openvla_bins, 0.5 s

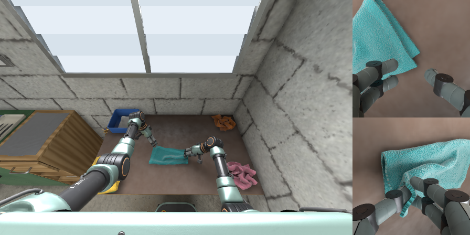R 71 252 792, -59 47 66, -81 -36 -46, 0, tips 0 -7 146, 12 6 148, -12 2 147. L -170 177 840, 27 76 59, -59 -35 72, 32, tips 0 25 145, 12 -24 146, -12 -24 146. Base. Head 0 50. Camera 826, 0 -64 -77

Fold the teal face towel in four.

127 129 127 128 128 128 0 128 128 128 128 128 128 128 128 128 127 128 128 128 128 128 66 128 128 128 128 128 128 128 128 128 128 128 128 128 128
